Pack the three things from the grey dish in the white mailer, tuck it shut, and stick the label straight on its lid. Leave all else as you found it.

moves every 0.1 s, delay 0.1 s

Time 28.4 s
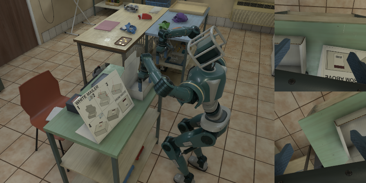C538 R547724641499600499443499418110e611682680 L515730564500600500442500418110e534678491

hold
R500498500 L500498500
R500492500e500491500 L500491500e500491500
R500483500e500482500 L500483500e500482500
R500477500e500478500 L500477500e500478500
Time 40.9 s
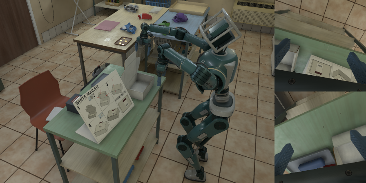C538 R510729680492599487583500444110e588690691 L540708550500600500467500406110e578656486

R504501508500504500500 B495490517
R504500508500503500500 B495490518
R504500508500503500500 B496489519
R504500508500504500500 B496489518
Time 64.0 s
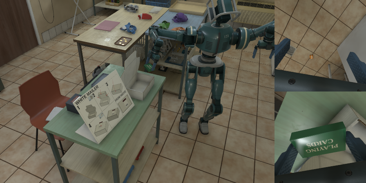C538 R523747650469594487538500407089e535703732 L728708623500600500600500493110e780656678

R481499454500524501500
R478500454500524501500
R476501454500524501500
R475502456499524502500
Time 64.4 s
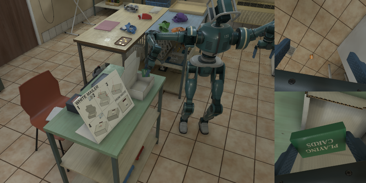C538 R515747629467594500500501400089e530703704 L728708623500600500600500493110e780656678

R474503457499523502500e510499441
R478510463499519501500e513499449 Le501498499
R483519472499515501500e513503460
R489530485499508501500e508507477
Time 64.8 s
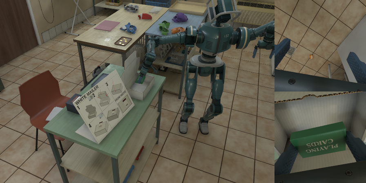C538 R505750610469594512466501406089e534703679 L728708623500600500600500493110e780655678

R495537495
R498534500499500501500
R499528501
R500523501500500500500
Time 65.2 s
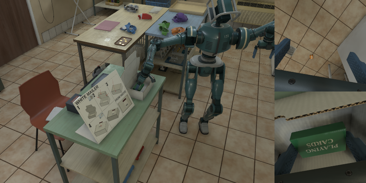C538 R503764606469594514459500409089e536707672 L728708623500600500600500493110e780656678

R500519501500500499513
R500511500
R500504500500500500500
hold
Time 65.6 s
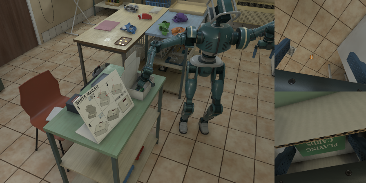C538 R503773606469594514459500409102e537710672 L728708623500600500600500493110e780656678

R500500500
hold
hold
R500488500
R500476500
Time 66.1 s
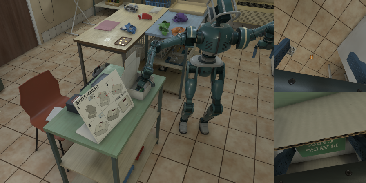C538 R503772606469594514459500409102e537710672 L728708623500600500600500493110e780656678

R500464500
R501456501500499500500
R503455506500496500500
R507460512501491499500
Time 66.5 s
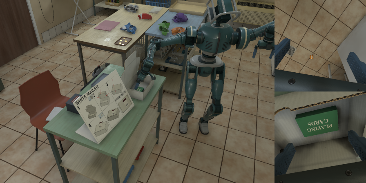C538 R503755607469594513461500408102e536706673 L728708623500600500600500493110e780656678

R511476520501484497500
R515492527500478497500
R517501530500476497500
R518502531501476496500
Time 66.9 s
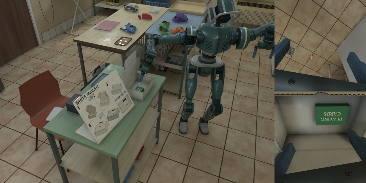C538 R508746617468595505486500401102e532703686 L728708623500600500600500493110e780656678

R518502530501476496500
R518501530500476496500
R518501532501476496500
R518502533501476496500e503500542
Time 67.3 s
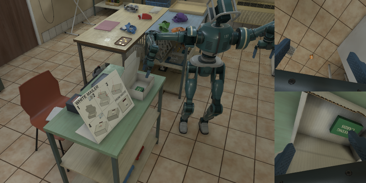C538 R516746630473596494523500403102e530702706 L728708623500600500600500493110e780656678

R518502535502476496500e506502543
R518502537502476496500e509503542
R518502538502476496500e513502542
R517503539503476496500e516504542
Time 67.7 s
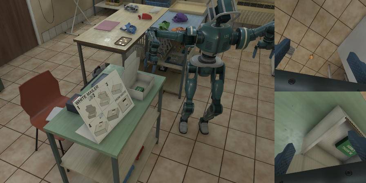C538 R523747646480597488558501418102e533703725 L728708623500600500600500493110e780656678

R517502539503477496500e517503539
R517502538503478496500e520504538
R515501534503480497500e519504533
R512501528502483497500e517504525
